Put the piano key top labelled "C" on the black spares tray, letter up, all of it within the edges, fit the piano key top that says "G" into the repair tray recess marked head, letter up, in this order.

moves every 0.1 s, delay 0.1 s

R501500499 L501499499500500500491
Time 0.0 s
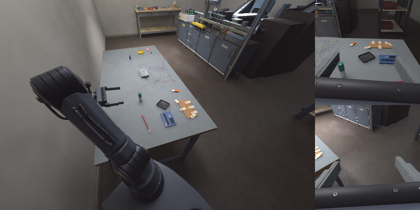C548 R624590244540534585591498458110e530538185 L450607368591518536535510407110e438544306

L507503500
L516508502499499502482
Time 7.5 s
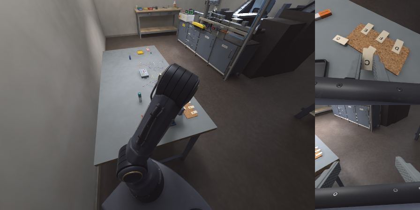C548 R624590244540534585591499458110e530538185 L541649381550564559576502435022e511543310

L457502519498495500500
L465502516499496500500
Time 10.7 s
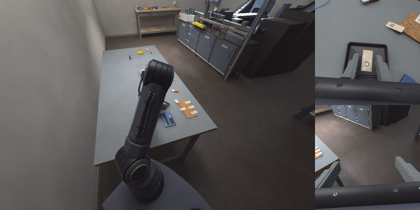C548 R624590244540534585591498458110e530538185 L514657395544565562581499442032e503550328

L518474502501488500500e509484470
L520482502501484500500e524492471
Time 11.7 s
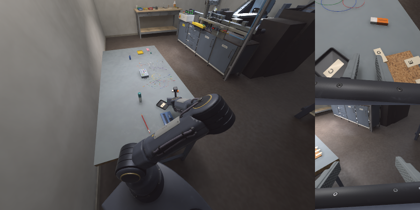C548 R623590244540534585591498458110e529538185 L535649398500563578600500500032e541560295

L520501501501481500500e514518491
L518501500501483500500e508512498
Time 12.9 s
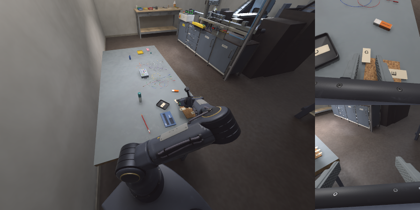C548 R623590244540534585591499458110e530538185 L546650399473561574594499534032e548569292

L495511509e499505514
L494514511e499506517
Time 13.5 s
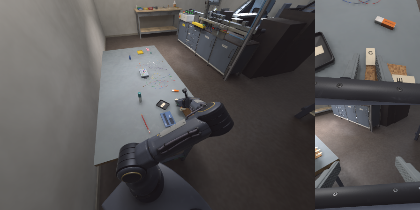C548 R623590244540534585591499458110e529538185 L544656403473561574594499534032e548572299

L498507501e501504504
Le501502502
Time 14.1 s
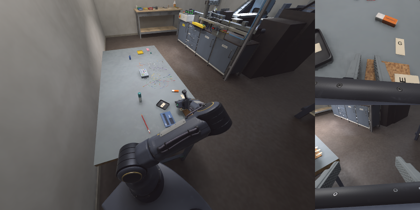C548 R623590244540534585591499458110e529538185 L544659404473561574594499535022e548574301

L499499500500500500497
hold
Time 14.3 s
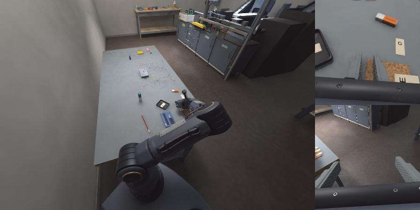C548 R623590244540534585591499458110e530538185 L544659404473561574594499535019e548573301

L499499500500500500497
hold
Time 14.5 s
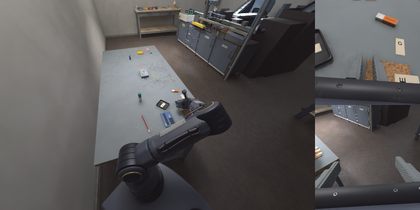C548 R623590244540534585591499458110e530538185 L544659404473561574594499535016e548573301

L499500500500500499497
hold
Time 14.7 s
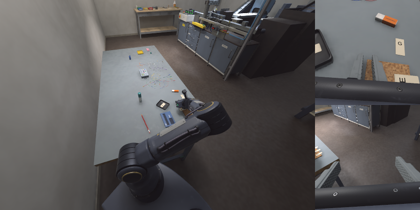C548 R623590244540534585591499458110e530538185 L544659404473561574594499535013e548573301

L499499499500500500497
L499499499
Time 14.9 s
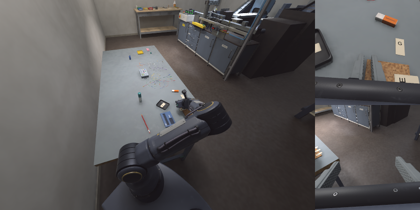C548 R623590244540534585591499458110e530538185 L544659404473561574594499535010e548573301

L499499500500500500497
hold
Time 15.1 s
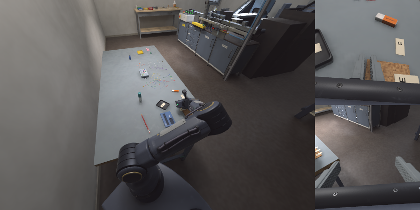C548 R623590244540534585591499458110e530538185 L544659404473561574594499535005e548573301

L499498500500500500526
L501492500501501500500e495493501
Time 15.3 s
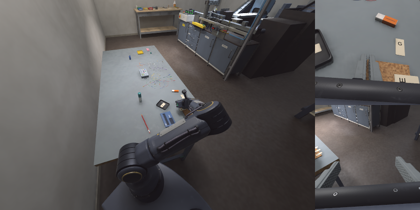C548 R623590244540534585591498458110e530538185 L544659404473561574594499535005e548573301

L504484502e492488502
L515481509503503501500e495494503
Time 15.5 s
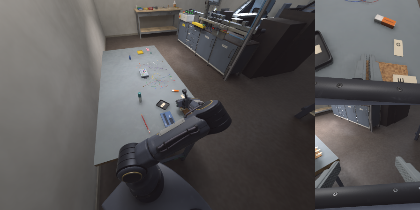C548 R623590244540534585591499458110e529538185 L545657404474561575594499534010e547572301

L526484516505505502500
L530494518505505503500
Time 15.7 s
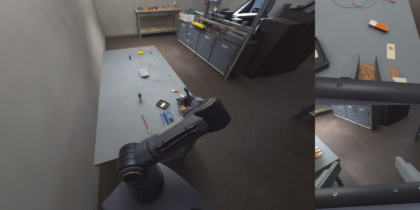C548 R623590244540534585591498458110e530538185 L549653407475559577595499531031e546570302

L528502517504505502500
L522505513504504501500
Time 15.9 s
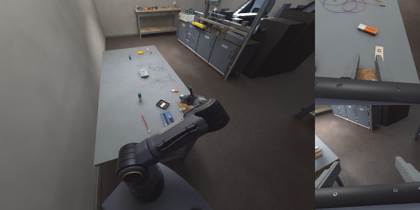C548 R623590244540534585591498458110e529538185 L556652410477556580596500528031e547573303

L513503508
L506501503501501500500
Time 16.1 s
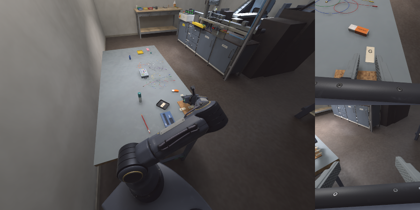C548 R623590244540534585591498458110e529538185 L560654413478553582597500526031e549577305

hold
hold
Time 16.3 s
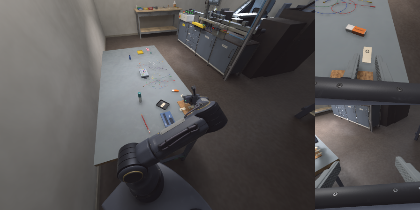C548 R623590244540534585591498458110e529538185 L561654413478553582597500525031e549578306

L499499500
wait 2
L499499500
L498499500
hold
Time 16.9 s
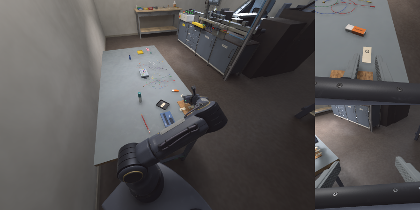C548 R623590244540534585591499458110e529538185 L561654414479553582597500525031e549578306

L499499500
hold
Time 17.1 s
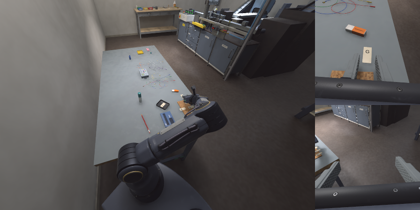C548 R623590244540534585591499458110e529538185 L561654414479553582597500525031e549578306

hold
L497503505
L496507510500501500500
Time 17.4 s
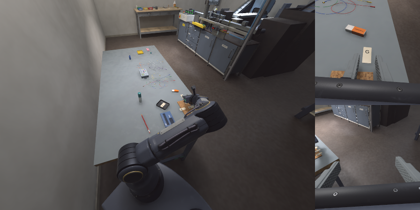C548 R623590244540534585591499458110e529538185 L561654414479553582597500525031e549578306

L496509511
L497509509
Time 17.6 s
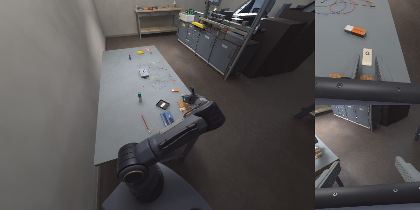C548 R623590244540534585591498458110e529538185 L560656417479553582597500524031e549580309

L498508506
L498507504500500500497
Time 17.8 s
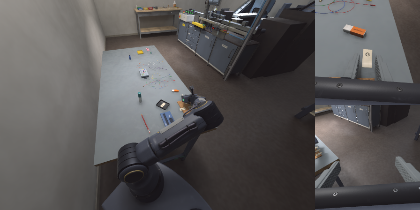C548 R623590244540534585591499458110e529538185 L559658418479553582597500524031e549581309

L498506502
L499506500
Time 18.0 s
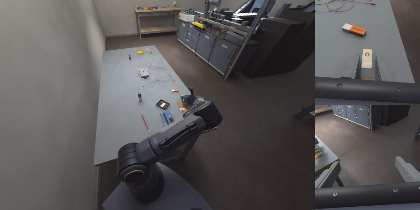C548 R623590244540534585591498458110e529538185 L559660419479553582597500525031e549583311

hold
hold
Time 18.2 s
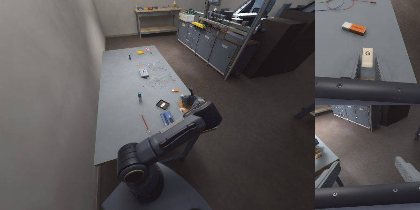C548 R623590244540534585591499458110e529538185 L559660419479553582597500524028e550584311

L499500499500500500497
hold
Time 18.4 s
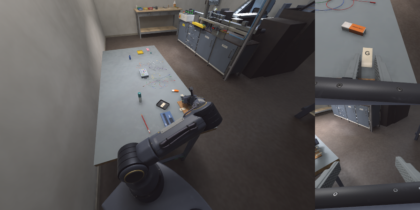C548 R623590244540534585591498458110e529538185 L559660419479553582597500524025e550584311

L499500500500500500497
hold
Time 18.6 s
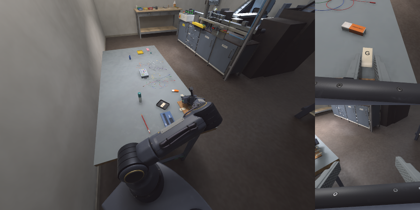C548 R623590244540534585591498458110e529538185 L560660419479553582597500524022e550584311

L498500500500500500497
hold
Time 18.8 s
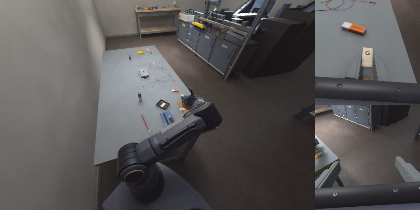C548 R623590244540534585591499458110e529538185 L559660419479553582597500524022e550584311

hold
L499500499500500500496
L499500499500500500509
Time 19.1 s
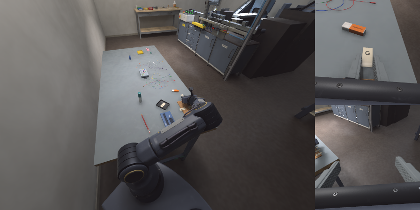C548 R623590244540534585591499458110e529538185 L559660419479553582597500524021e550584311

L499499499
L499492499499500499500
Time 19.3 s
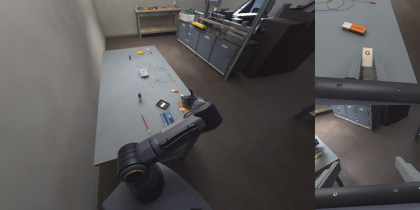C548 R623590244540534585591499458110e529538185 L559660419479553582597500524021e550584310

L498483497
L497474493498499499500
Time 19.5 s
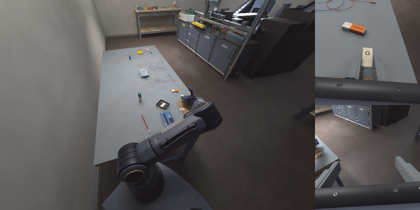C548 R623590244540534585591499458110e529538185 L559658419479553582597500524021e548581310

L495471488497499499500e489472493
L492477480497499499500e492473485
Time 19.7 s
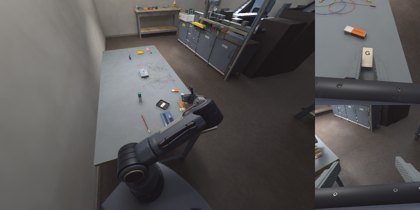C548 R623590244540534585591498458110e529538185 L559653417479555581597500525022e546575309

L489486471497499500500e496477478
L488494466498499500500
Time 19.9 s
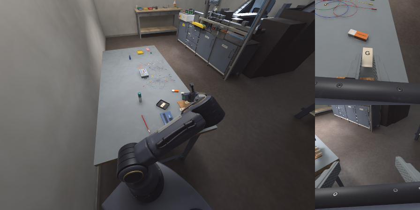C548 R623590244540534585591498458110e529538185 L557649412479557580597500525022e545570304

L488499466498499499500
L488502465498499499500
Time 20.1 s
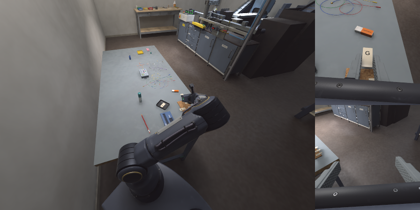C548 R623590244540534585591499458110e529538185 L555648407479558579597500526022e545568301

L488502466498499500500
L488502465498500500500
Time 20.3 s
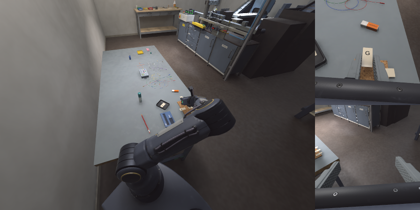C548 R623590244540534585591499458110e530538185 L552649398479559578597500526022e545565292

L487502466498500500500
L487502465498499499500
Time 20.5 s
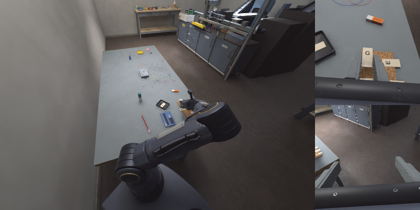C548 R623590244540534585591499458110e530538185 L550649392479560577597500526022e545563290

L487502466
L488502466498499500500
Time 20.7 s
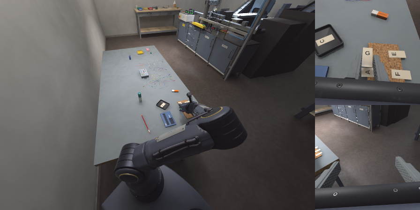C548 R623590244540534585591499458110e530538185 L547650383479561576596499527022e544561281

L488502466498499500500
L488502466498499500500e493494474
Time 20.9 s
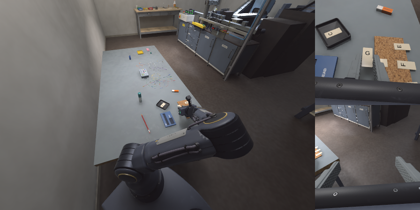C548 R623590244540534585591499458110e530538185 L545650376479562575596500527022e542559276

L488502469498500500500e494495475
L491501476e494495482
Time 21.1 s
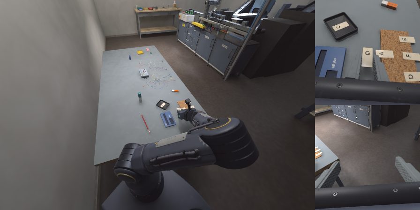C548 R623590244540534585591499458110e530538185 L543651371479563575596500527022e542559273

L494501485499499499500e495496489
L496501492e497498495
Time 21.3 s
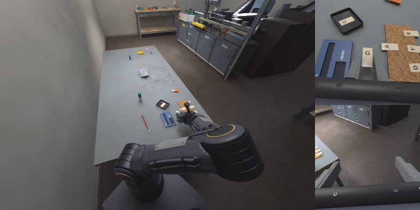C548 R624590244540534585591498458110e530538185 L541651365479564574596500527022e541558269

Le499499499
hold
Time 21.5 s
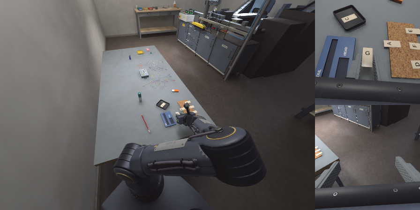C548 R623590244540534585591499458110e529538185 L540651363479564574596500528022e540557267

hold
hold
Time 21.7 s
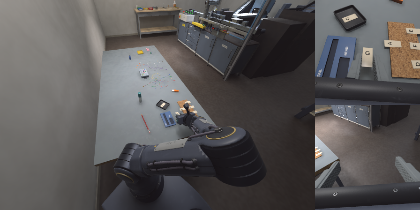C548 R623590244540534585591499458110e530538185 L540651363479564574596500528022e540557267

hold
L493501495
L485503489
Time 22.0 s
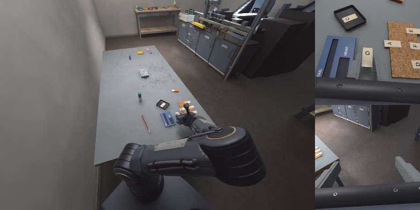C548 R623590244540534585591499458110e529538185 L539651362479564574596500528022e540557266

L480505485
L478506484
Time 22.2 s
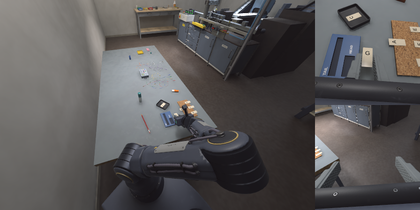C548 R623590244540534585591499458110e530538185 L536652360479564574596500528022e540558265

L482505487
L487504491
